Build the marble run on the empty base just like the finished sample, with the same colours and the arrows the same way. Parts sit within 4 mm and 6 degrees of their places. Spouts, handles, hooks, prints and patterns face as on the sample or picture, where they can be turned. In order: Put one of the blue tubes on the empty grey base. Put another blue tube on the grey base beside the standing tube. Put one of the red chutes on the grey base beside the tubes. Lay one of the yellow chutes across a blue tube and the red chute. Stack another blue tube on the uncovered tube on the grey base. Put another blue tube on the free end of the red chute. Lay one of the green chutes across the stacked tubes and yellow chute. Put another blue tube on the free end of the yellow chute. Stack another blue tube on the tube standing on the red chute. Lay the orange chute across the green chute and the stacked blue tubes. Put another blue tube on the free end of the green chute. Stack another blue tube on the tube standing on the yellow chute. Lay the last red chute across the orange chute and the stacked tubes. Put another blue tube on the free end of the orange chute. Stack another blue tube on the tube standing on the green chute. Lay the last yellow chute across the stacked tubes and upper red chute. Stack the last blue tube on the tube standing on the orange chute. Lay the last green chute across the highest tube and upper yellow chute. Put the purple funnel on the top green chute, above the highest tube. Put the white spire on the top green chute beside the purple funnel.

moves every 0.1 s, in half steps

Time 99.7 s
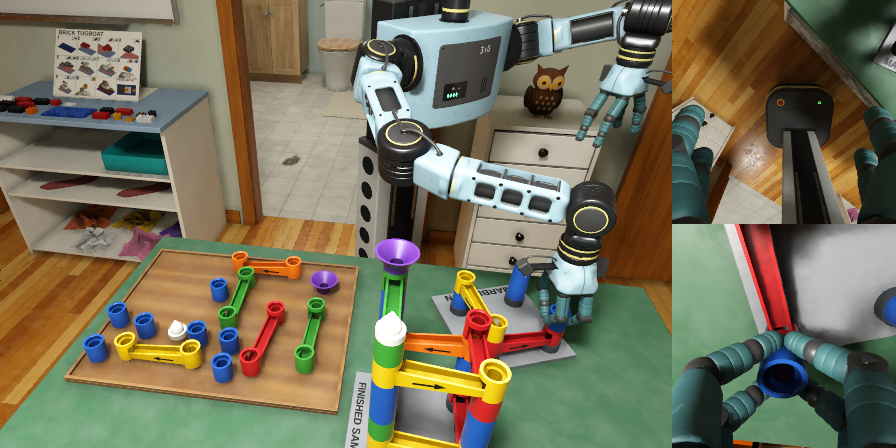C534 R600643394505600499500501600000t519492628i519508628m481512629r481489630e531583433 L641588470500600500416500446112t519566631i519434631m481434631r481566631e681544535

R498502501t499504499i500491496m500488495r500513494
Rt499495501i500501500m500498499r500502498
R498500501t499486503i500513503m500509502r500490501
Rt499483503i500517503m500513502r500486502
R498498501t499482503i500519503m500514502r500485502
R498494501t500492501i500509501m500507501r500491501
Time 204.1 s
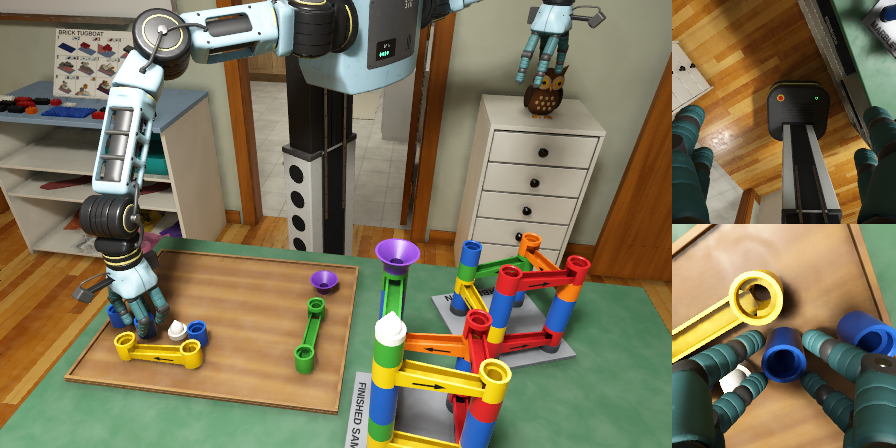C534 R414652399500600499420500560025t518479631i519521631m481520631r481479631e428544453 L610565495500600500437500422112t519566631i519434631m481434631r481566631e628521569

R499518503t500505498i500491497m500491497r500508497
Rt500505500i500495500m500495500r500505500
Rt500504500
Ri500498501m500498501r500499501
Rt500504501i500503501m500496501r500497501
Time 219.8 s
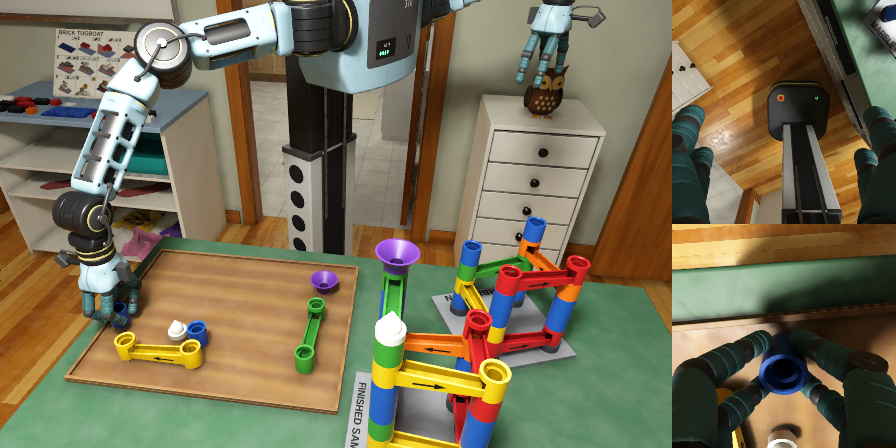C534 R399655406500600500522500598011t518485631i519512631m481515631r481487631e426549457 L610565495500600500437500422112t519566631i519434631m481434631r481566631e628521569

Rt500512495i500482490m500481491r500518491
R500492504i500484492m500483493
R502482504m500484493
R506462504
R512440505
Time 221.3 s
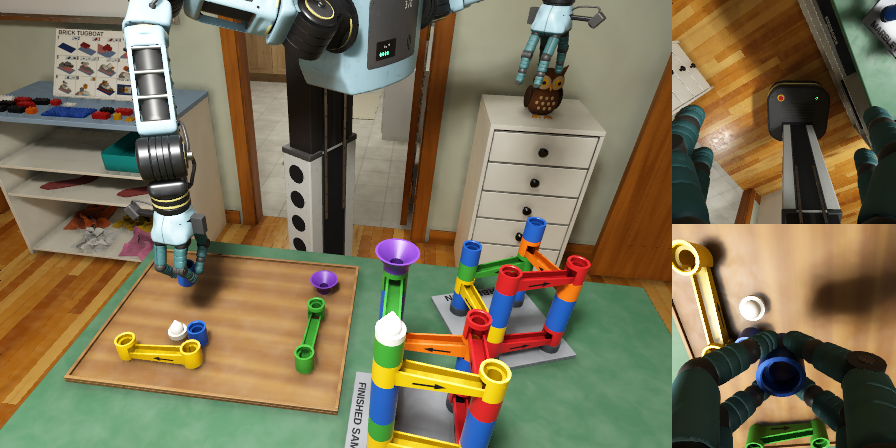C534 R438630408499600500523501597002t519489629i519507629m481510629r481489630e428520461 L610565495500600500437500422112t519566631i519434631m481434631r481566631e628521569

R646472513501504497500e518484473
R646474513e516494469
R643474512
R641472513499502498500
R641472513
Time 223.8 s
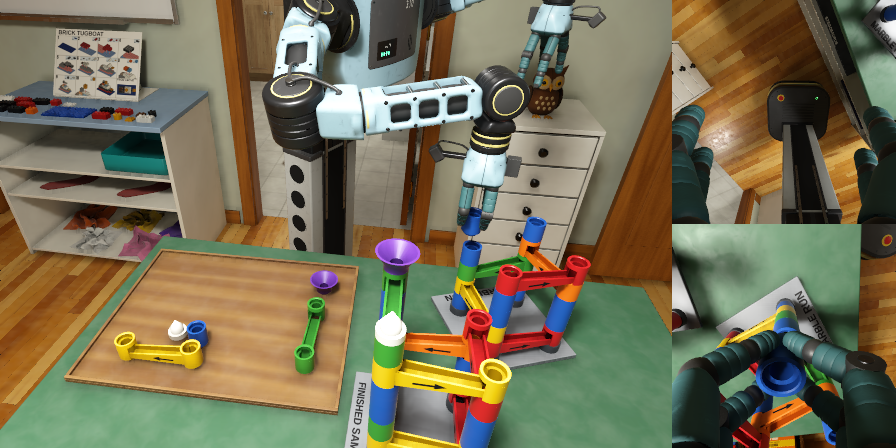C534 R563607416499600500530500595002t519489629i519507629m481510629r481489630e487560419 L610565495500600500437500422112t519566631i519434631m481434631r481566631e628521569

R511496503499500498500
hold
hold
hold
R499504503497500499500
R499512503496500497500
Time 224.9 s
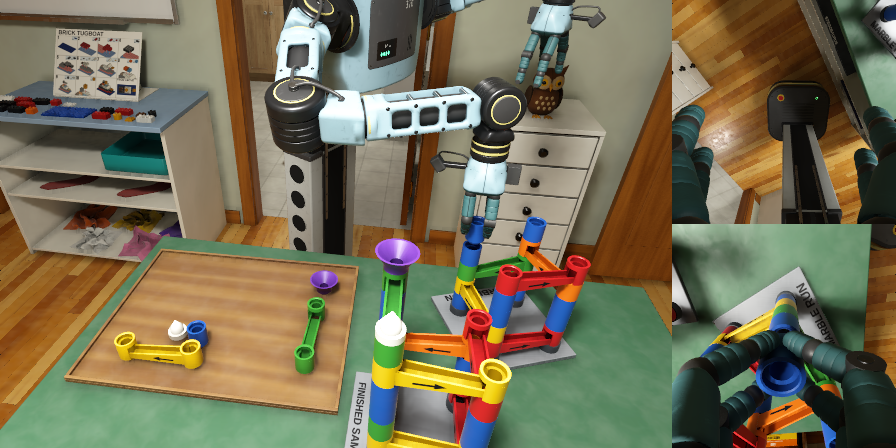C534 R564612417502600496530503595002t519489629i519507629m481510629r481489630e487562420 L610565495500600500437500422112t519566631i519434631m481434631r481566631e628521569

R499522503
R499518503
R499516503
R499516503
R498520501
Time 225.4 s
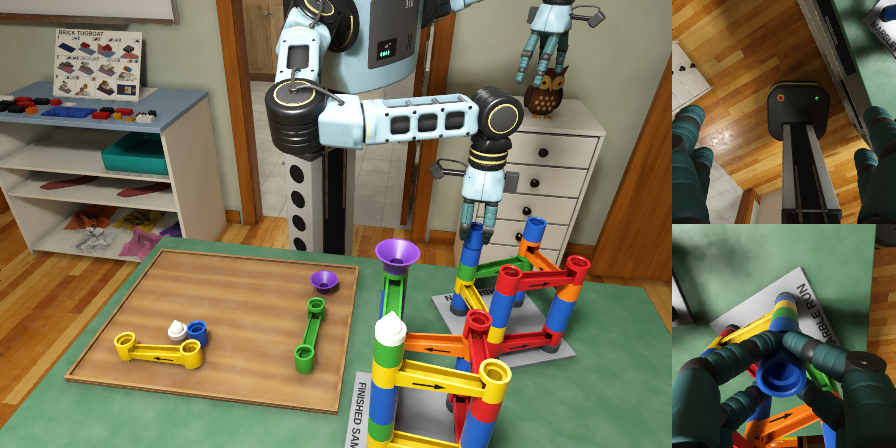C534 R564615417503600496531503595001t519490628i519507628m481510629r481489629e486563420 L610565496500600500437500422112t519566631i519434631m481434631r481566631e628521569

R500522500
R500522500
hold
hold
R498512501
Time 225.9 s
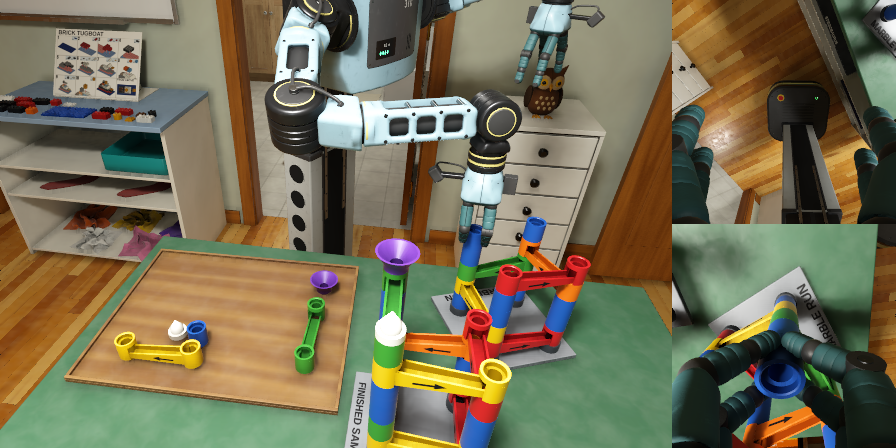C534 R564616417503600496531503595000t519490628i519506628m481509628r481489629e487563420 L610565496500600500437500422112t519566631i519434631m481434631r481566631e628521569

R498506501
R498504501
hold
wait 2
R498504501t499505499i500490496m500489496r500514495
Rt499497501i500501500m500500499r500503499
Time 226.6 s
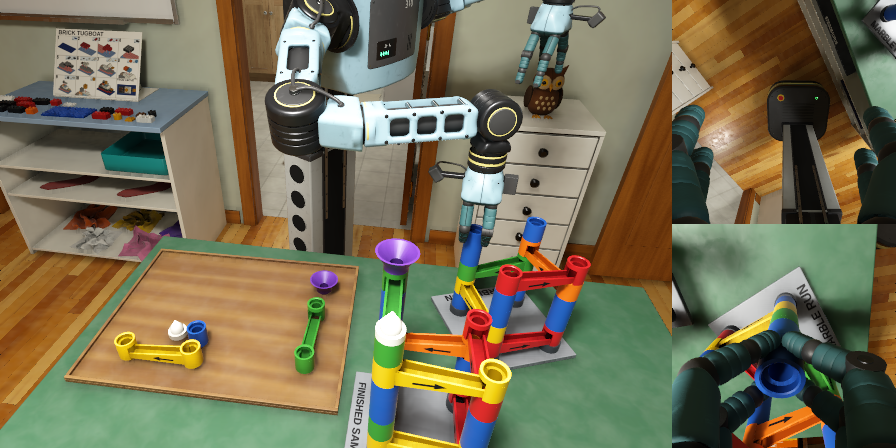C534 R564616417503600496531503595001t519490629i519507628m481509629r481488630e486563420 L610565496500600500437500422112t519566631i519434631m481434631r481566631e628521569

R498502501t499488502i500514503m500512502r500490501
R498502501t499485502i500519503m500516502r500486501
R498500501t499484502i500520503m500517503r500484502
R499494503t500492501i500512501m500510501r500490501
R497484504t500492500i500510500m500509500r500491500
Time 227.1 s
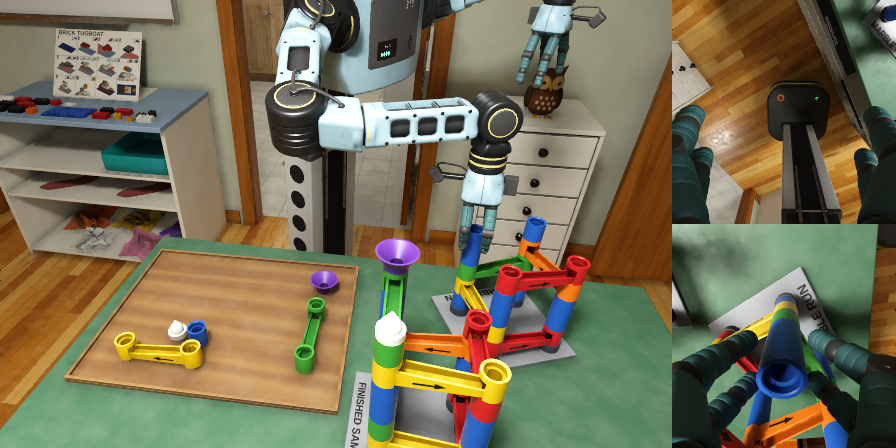C534 R564616416502600496531503595037t518473631i519526631m481526631r481473631e486563420 L610565495500600500437500422112t519566631i519434631m481434631r481566631e628521569

R497472504502500499500t500495500m500506500
R491450500502502499500t500491500i500509500m500510500r500491500
R480436497502506499500t500495500i500506500m500506500r500495500
R444442488502516499500t500490500i500511500m500511500r500489500
R408460482502526499500t500495500i500506500m500505500r500494500
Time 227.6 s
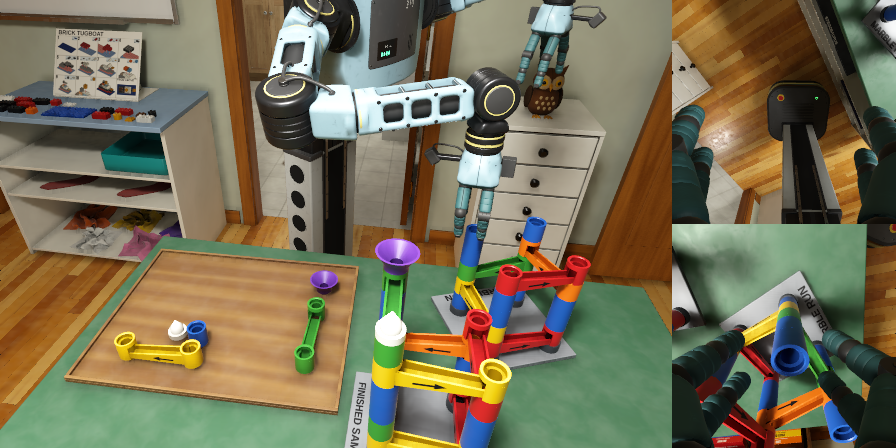C534 R560607415503600497535502594060t518462631i519538631m481537631r481463631e483560419 L610565495500600500437500422112t519566631i519434631m481434631r481566631e628521569

R377486475503534501500t500488500i500512500m500512500r500487500
R364508471503538501500t500495500i500505500m500505500r500494500
R361524470503540501500t500487500i500513500m500514500r500487500
R361536470503540501500t500495500i500506500m500506500r500494500
R364540471503540501500t500487500i500514500m500514500r500486500
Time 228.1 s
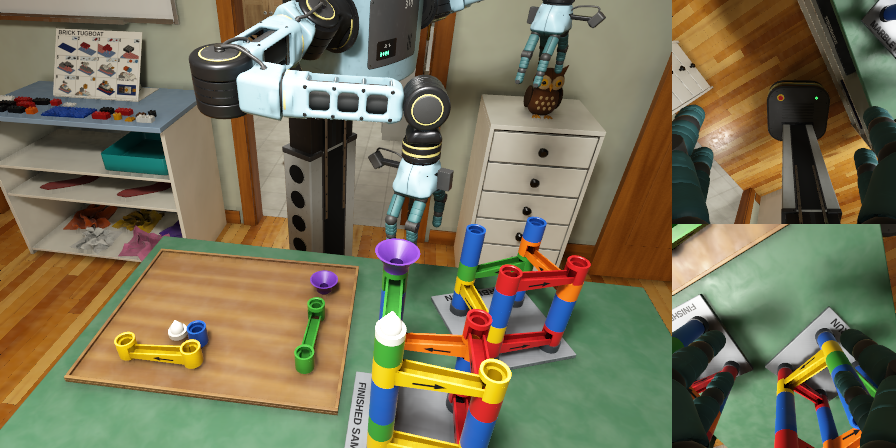C534 R533610409503600498558500581084t518449631i519550631m481550631r481450631e459550424 L610565495500600500437500422112t519566631i519434631m481434631r481566631e628521569

R365542473501540502500t500495500i500507500m500506500r500494500
R365542473501538502500t500487500i500514500m500514500r500486500
R365542473501538502500t500494500i500507500m500507500r500493500
R364542471501538502500t500487497i500513497m500514497r500487497e446436552
R364542471501540502500t500494498i500507498m500507498r500493498e457448547
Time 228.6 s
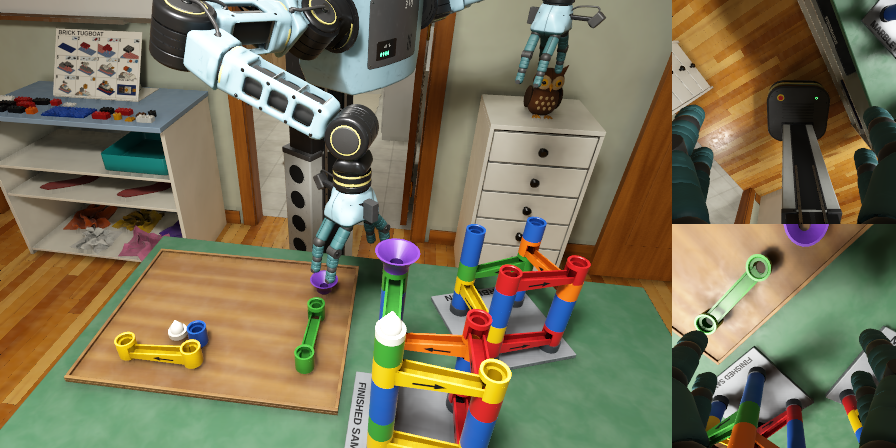C534 R506619403502600498578499563112t518434630i519565631m481565631r481435631e443534434 L610565495500600500437500422112t519566631i519434631m481434631r481566631e628521569

R364542471501540502500t500487494i500513494m500513494r500487494
R365540473501540502500t500497499i500504499m500503499r500496499
R365542473501538502500t500488492i500513492m500513492r500487492
R365542473501538502500i500510493
R364542471499538503500
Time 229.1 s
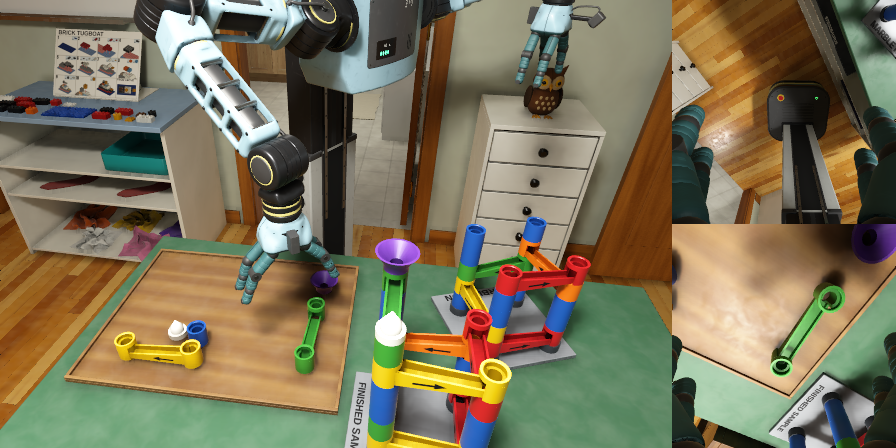C534 R479628397501600499592499540112t518420622i519579623m481579623r481421623e437527442 L610565495500600500437500422112t519566631i519434631m481434631r481566631e628521569

R364542471499540503500
R364540471498540501500m500502498
R364542471500540500500
R365540473500538500500e496520500
R370540474501536502500e499528494
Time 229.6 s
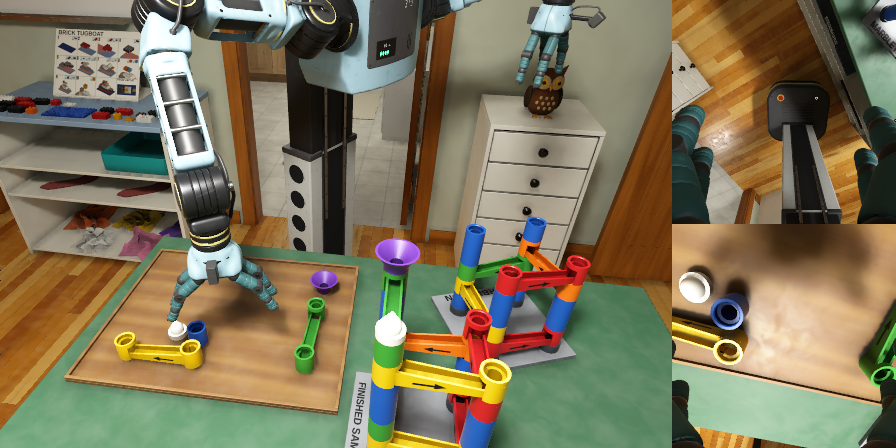C534 R452637390501600500599499513112t518418621i519582621m481582621r481418621e436527443 L610565495500600500437500422112t519566631i519434631m481434631r481566631e628521569

R380536476499534503500e500534491
R392534477499530503500
R407532480499526503500
R419528483499524503500
R435524486498520501500
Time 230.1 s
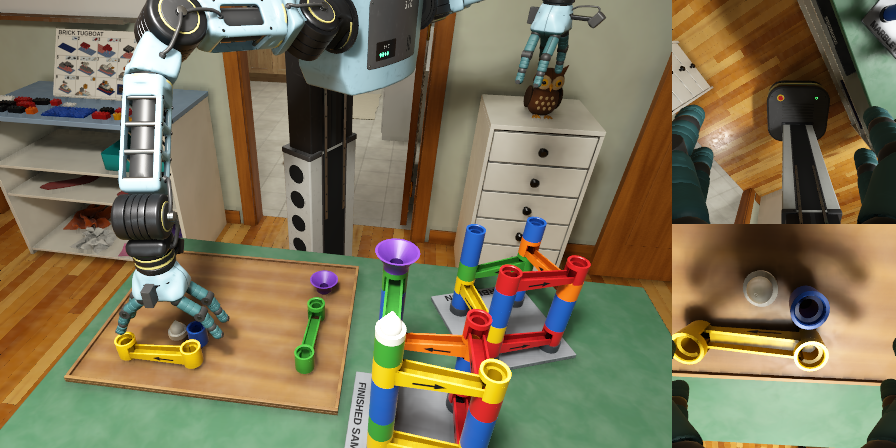C534 R432644386501600500600499493112t518418621i519582621m481582621r481418621e437534441 L610565495500600500437500422112t519566631i519434631m481434631r481566631e628521569

R447520489498516501500
R461514493500510500500
R471510497501508502500
hold
hold
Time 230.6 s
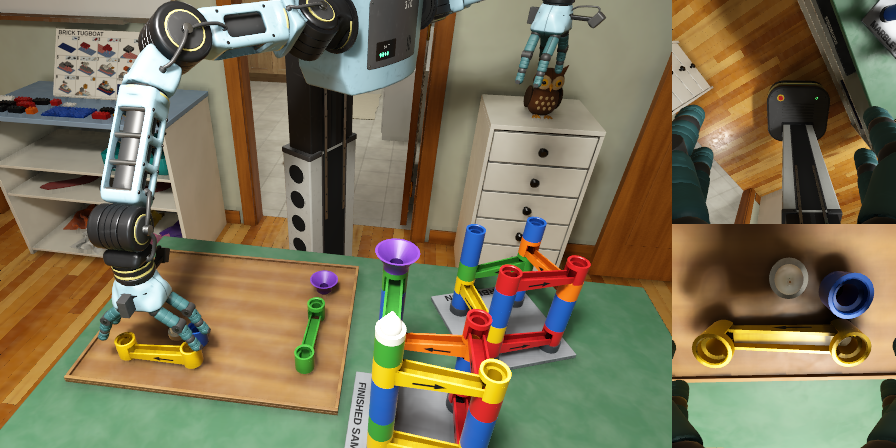C534 R425646384500600500599500486112t518418621i519582621m481582621r481418621e439538438 L610565495500600500437500422112t519566631i519434631m481434631r481566631e628521569

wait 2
R499498503
hold
R499500503
R499506503
R499514503
R499524503
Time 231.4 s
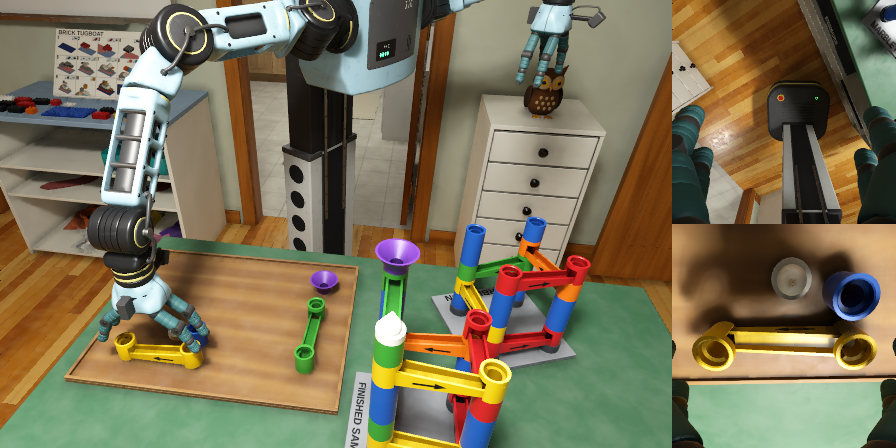C534 R425648384500600500599500486112t518418621i519582621m481582621r481418621e439539438 L610565495500600500437500422112t519566631i519434631m481434631r481566631e628521569

R500528504
R500530504
R500524504t500513508i500488508m500487508r500511507
R499518503
R499510503t500511508i500488508m500488508r500512508
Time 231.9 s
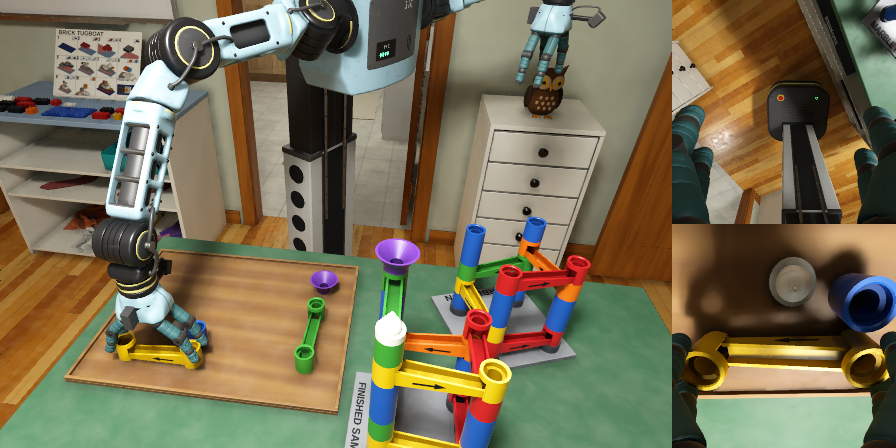C534 R425653384500600500599500486112t519427627i519576626m481575626r481424626e441543435 L610565495500600500437500422112t519566631i519434631m481434631r481566631e628521569

Rt500498499i500498500m500499500r500503501
Rt500501499i500493502m500494502r500507502
R501506502t500503500i500491503m500491503r500509503
hold
Rm500493503r500510504
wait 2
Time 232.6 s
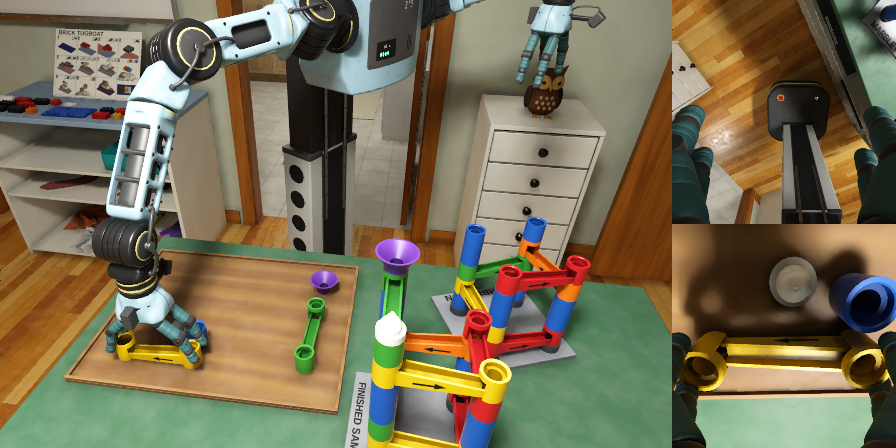C534 R425653384500600500599500486112t519426626i519574626m481574626r481425625e442543435 L610565496500600500437500422112t519566631i519434631m481434631r481566631e628521569

R501492502r500509504
R501478502
R502452504
R505426506500498500500i500493503
R526408516500488500500
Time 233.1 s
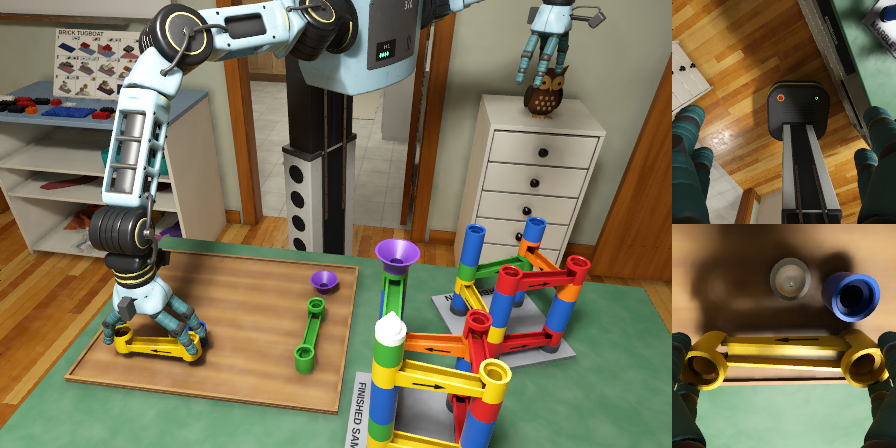C534 R425646385500600500599500487112t519427626i519574626m481574626r481425625e439539438 L610565495500600500437500422112t519566631i519434631m481434631r481566631e628521569

R553402525500478500500e465428554
R585414535498466501500
R609432541500456500500
R624448544500450500500
R630456544501448497500
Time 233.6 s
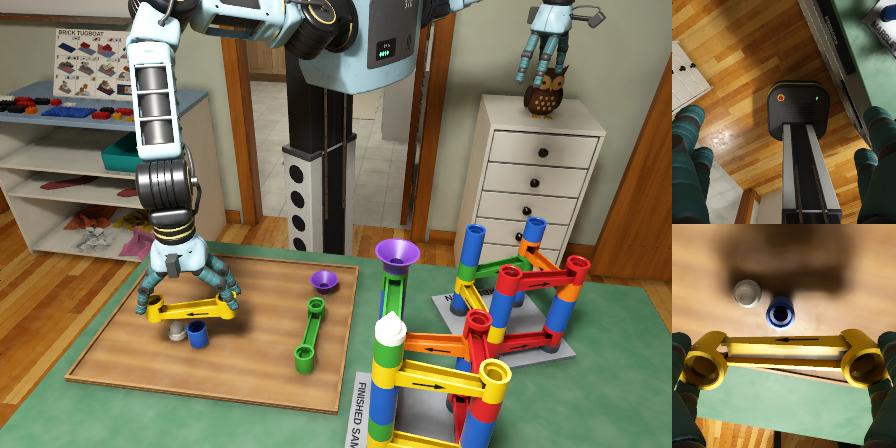C534 R444631391499600499599501512112t519427626i519574626m481574626r481425625e434525447 L610565495500600500437500422112t519566631i519434631m481434631r481566631e628521569

R632458543501448497500
R632458543501448497500e502480508
R631460541502448499500
R631460536501448497500t499504502
R632460534502448499500
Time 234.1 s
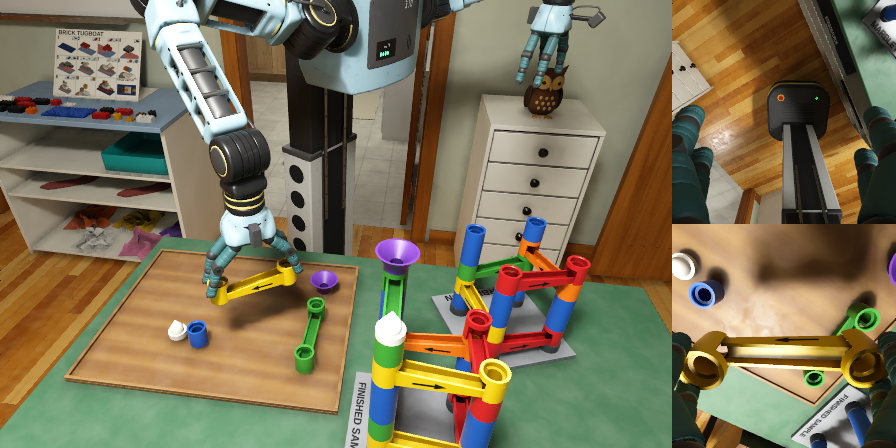C534 R470623399499600500589501546112t519427626i519574626m481574626r481425625e435520448 L610565495500600500437500422112t519566631i519434631m481434631r481566631e628521569

R633460531501448497500
R634460528499450498500
R632460525499450498500
R633458522500450500500
R633458518502448499500
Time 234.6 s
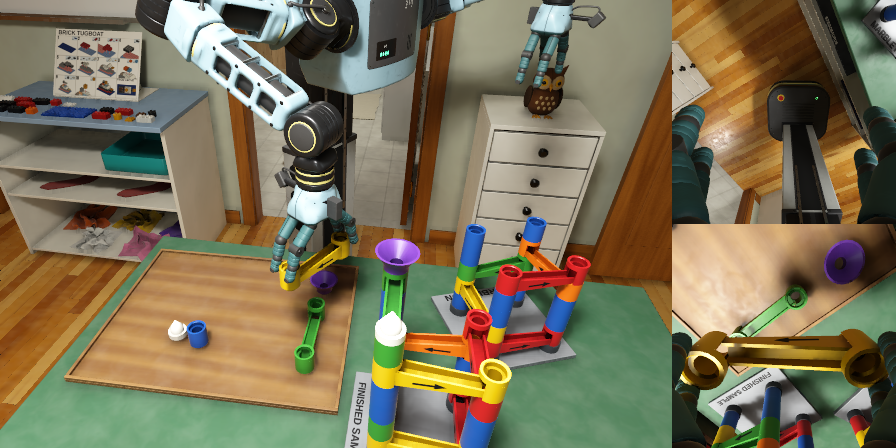C534 R496616403499600500567501574112t519427626i519574626m481574626r481426625e438525441 L610565495500600500437500422112t519566631i519434631m481434631r481566631e628521569

R633458515502448499500
R633460513501448497500
R633460510499448498500
R634458508499450498500
R633458506499450498500
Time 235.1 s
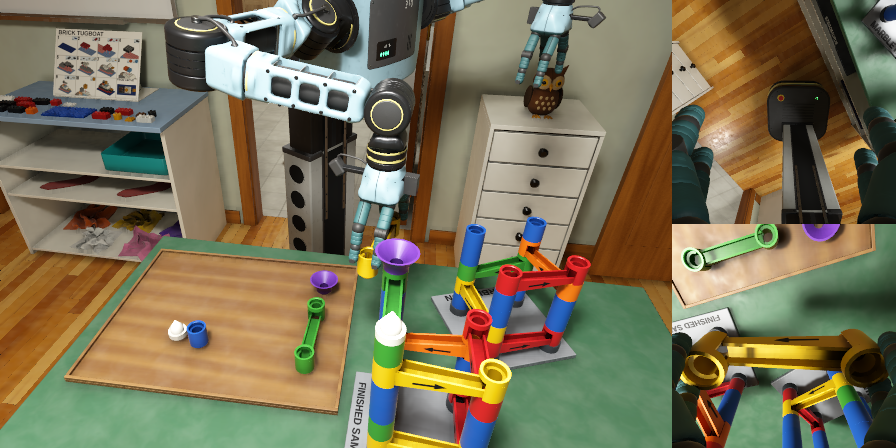C534 R523608405500600500536500593112t519427626i519574626m481574626r481426625e449541429 L610565495500600500437500422112t519566631i519434631m481434631r481566631e628521569

R634458503499450498500e610592448
R632460500499450498500
R630460499500452500500
R622466496498454501500
R611472497497458499500
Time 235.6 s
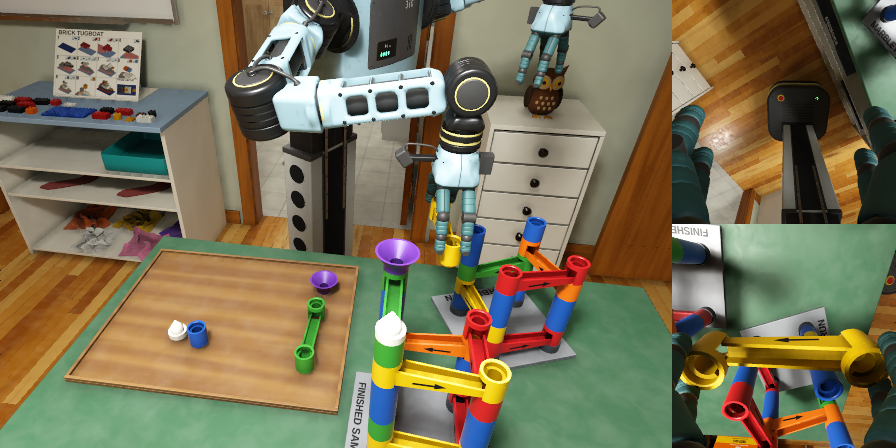C534 R549600404499600501503499600112t519427626i519574626m481574626r481426625e473557420 L610565495500600500437500422112t519566631i519434631m481434631r481566631e628521569

R597482496497464499500
R583488496499468498500
R567494495499474498500
R555498497499478498500
R539498498499484498500
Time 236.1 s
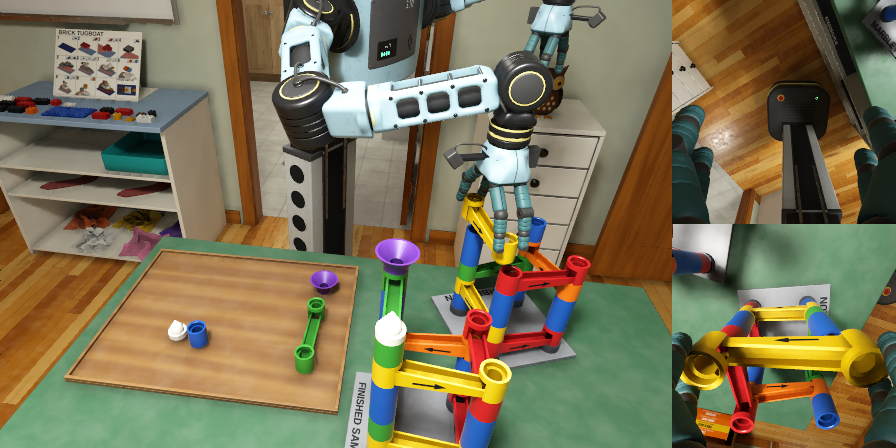C534 R565599403500600501482499598112t519427626i519574626m481574626r481426625e491559419 L610565495500600500437500422112t519566631i519434631m481434631r481566631e628521569

R529498499
R515498499497494499500
hold
Rt498503501i501493503m501494503r501509504
hold
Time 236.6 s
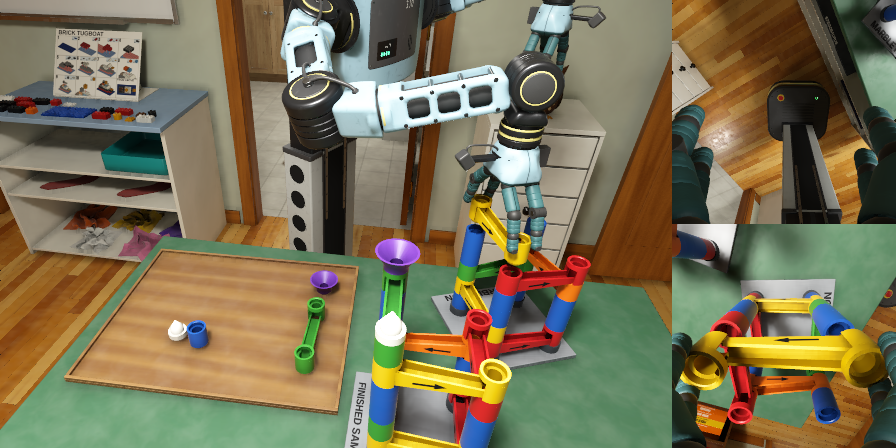C534 R568598402500600500479500598112t518427626i519574626m481574626r481426626e494559419 L610565495500600500437500422112t519566631i519434631m481434631r481566631e628521569

hold
R498504501500502500500
R497510499
R497518499
R498522501
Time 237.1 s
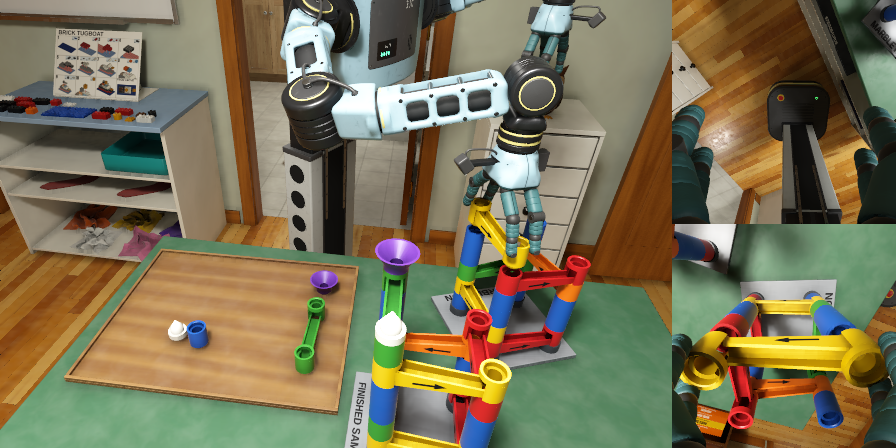C534 R567601402500600500480500598112t518427626i519574626m481574626r481426626e494560420 L610565495500600500437500422112t519566631i519434631m481434631r481566631e628521569

R498522501
R499520503
R499518503
R499518503
R499518503
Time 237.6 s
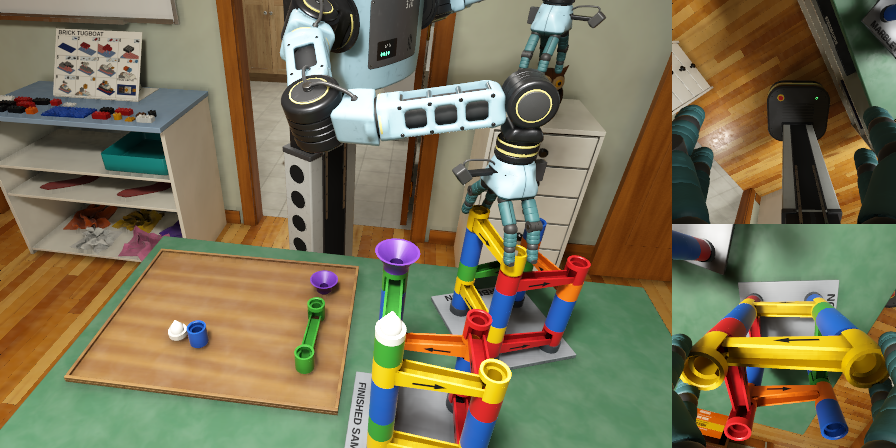C534 R567604402500600500480500598112t518427626i519574625m481575626r481426626e494561420 L610565496500600500437500422112t519566631i519434631m481434631r481566631e628521569

R499520503
R499518503
R499520503
hold
R498518501501500502500
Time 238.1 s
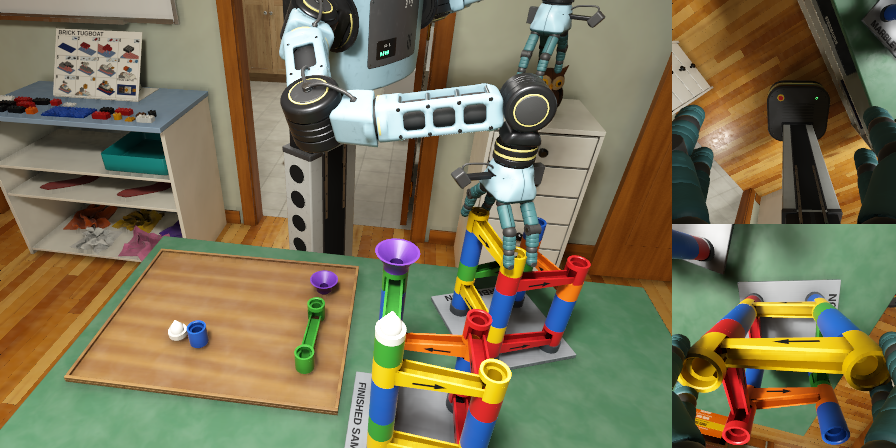C534 R567606402500600499480501598112t518426625i519575625m481575625r481425625e494562420 L610565496500600500437500422112t519566631i519434631m481434631r481566631e628521569

R498510501
R498502501t501504502i500491504m500492504
hold
R498502501
hold
hold
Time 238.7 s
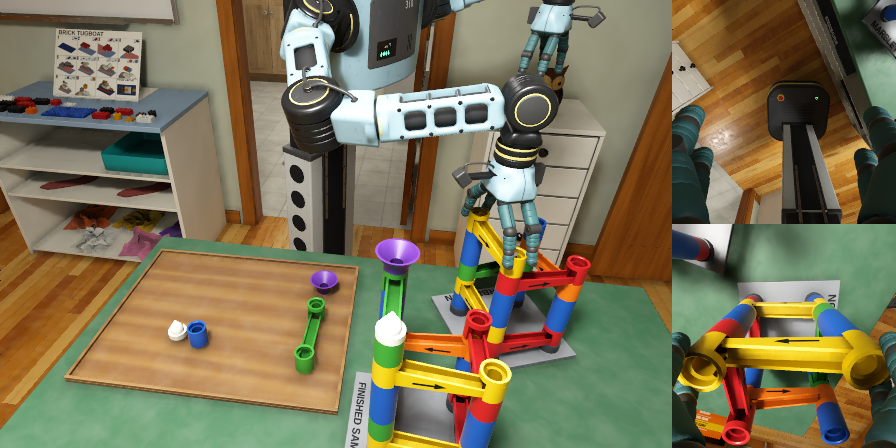C534 R567606402500600500479500598112t519426626i519575625m481575626r481425625e494562420 L610565496500600500437500422112t519566631i519434631m481434631r481566631e628521569

Rt499502501i500496502m500496502r500505502
Rt499500500i500501500m500501500r500499500
R498502501t500498498i500502498m500502498r500498498
Rt500495497i500504497m500504497r500496497
Ri500504497m500504497r500496497
hold
Ri500502499r500498499
Rt500498499i500502499m500503498r500498499
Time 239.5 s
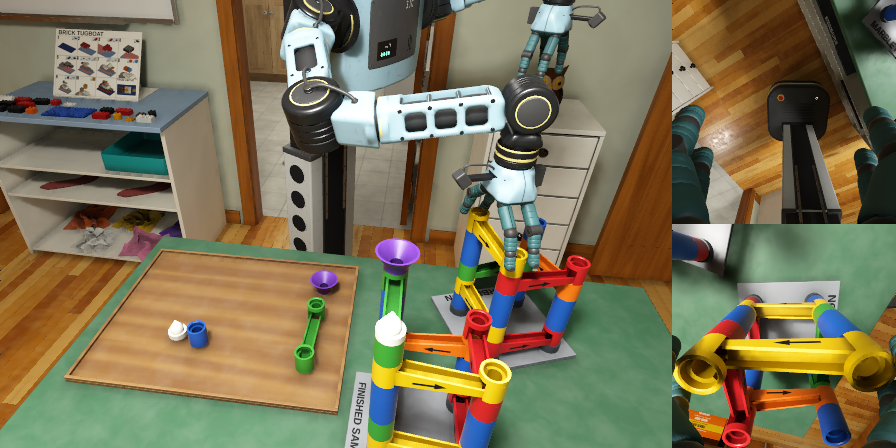C534 R567606402500600500480500598112t519421622i519580622m481580622r481420622e494562420 L610565495500600500437500422112t519566631i519434631m481434631r481566631e628521569

Rt500497498i500502499r500498499
Rt500497498i500502499r500498499
Rt500497499i500502499m500502499r500498499
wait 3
R499496503
hold
R499490503
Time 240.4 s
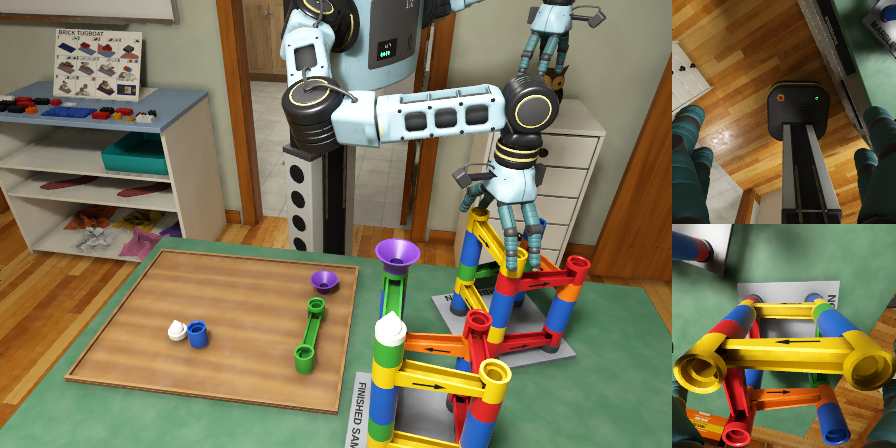C534 R567606402499600500480500598112t519417621i519583621m481583620r481417621e494562420 L610565495500600500437500422112t519566631i519434631m481434631r481566631e628521569

R497482504
R492468502
R483450502
R459448499500502500500t499510506i500488508m500488508r500512508
R425460498500504500500
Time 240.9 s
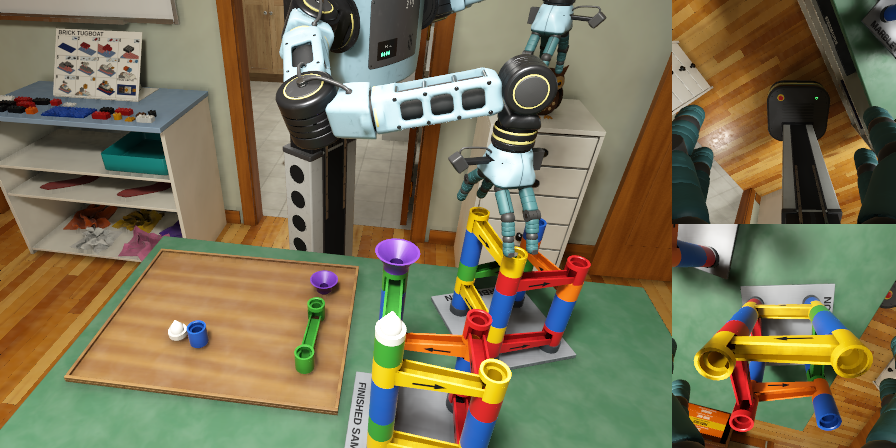C534 R564598401500600500480500598112t519421624i519578624m481579623r481422624e492559419 L610565495500600500437500422112t519566631i519434631m481434631r481566631e628521569

R395486497500506500500r500511507
R377512496500506500500t500513506i500487506m500486506r500513506
R371532494500506500500t500512505i500487504m500487504r500512504
R371544494501506502500t500511504i500488503m500488503r500511503
R372548496501506502500t500511501i500486501m500487501r500513501
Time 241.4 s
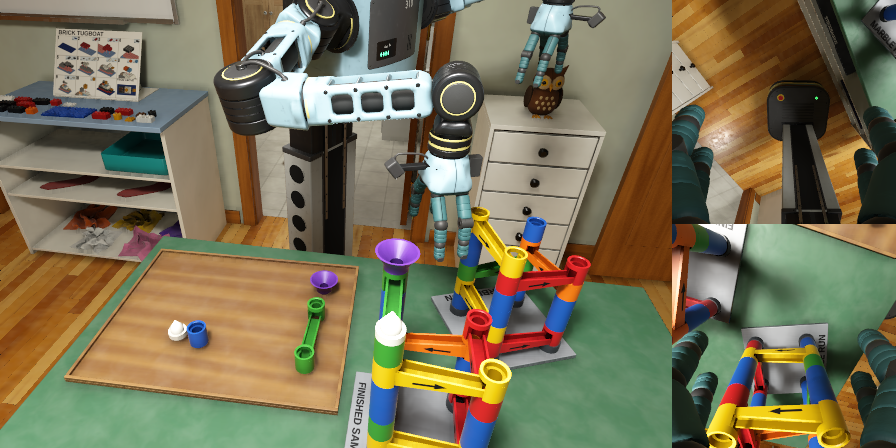C534 R540602400500600499484501599107t518438631i519561631m481561631r481439631e469555421 L610565495500600500437500422112t519566631i519434631m481434631r481566631e628521569

R375550497501506502500t500512500i500488500m500487500r500512500
R375550497501506502500t500511500i500489500m500488500r500511500
R375550497501506502500t500512500i500489500m500488500r500511500
R373550498500506500500t500512500i500489500m500488500r500511500
R375550497500506500500t500511500i500489500m500488500r500511500
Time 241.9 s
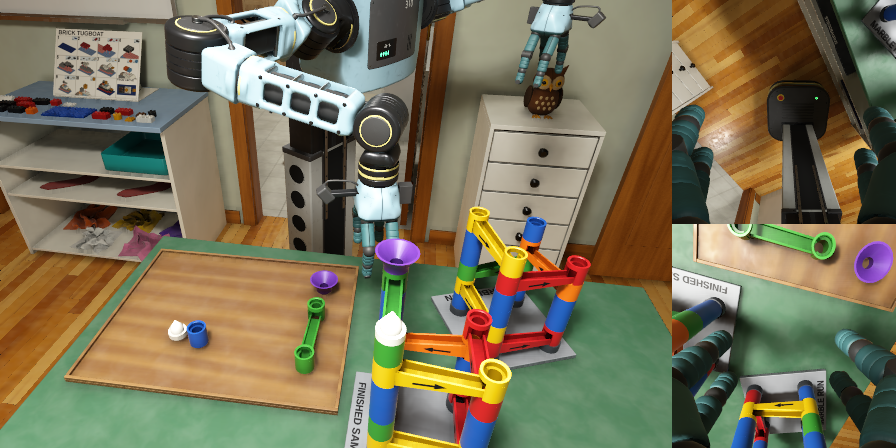C534 R515613399500600500488500599071t518456631i519544632m481543631r481455631e449541429 L610565495500600500437500422112t519566631i519434631m481434631r481566631e628521569

R373550498500506500500t500512500i500489500m500488500r500511500
R375550497500506500500t500512500i500489500m500488500r500511500
R374548495500506500500t500512500i500488500m500488500r500511500e466448542
R374548495500506500500t500512500i500488500m500488500r500512500
R374548495500508500500t500505500i500489500m500493500r500512500
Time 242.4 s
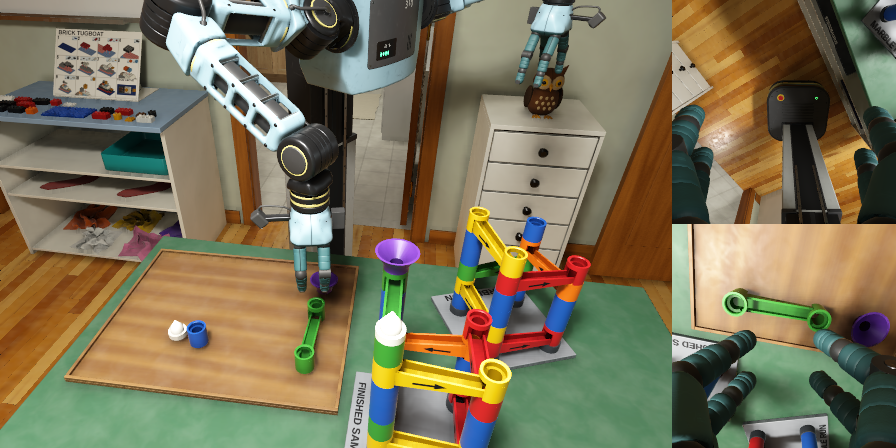C534 R490623397501600500492500600038t518474631i519528632m481527631r481471632e440528438 L610565495500600500437500422112t519566631i519434631m481434631r481566631e628521569

R374550495t500506500i500494500m500495500r500506500
R374550495501506502500i500495500m500496500r500506500
R375550497499506503500t500507498i500491497m500491497r500508497
R377548496499506503500t500501499i500498499m500499499r500502499
R381548496498506501500m500499500
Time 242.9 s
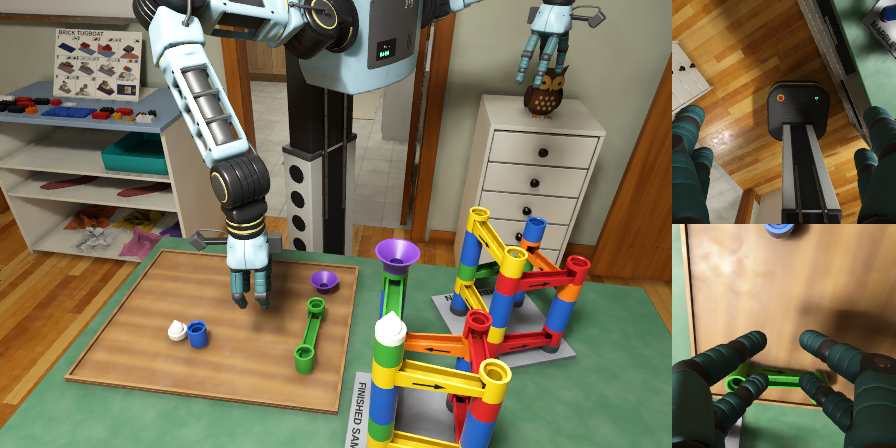C534 R465634396500600501497499600024t518480630i519519630m481520630r481480630e438524442 L610565495500600500437500422112t519566631i519434631m481434631r481566631e628521569

R388544497498506501500t500498501i500503501m500502501r500498501
R398540498498506501500
R410536499
R423532499
R436528499501504502500
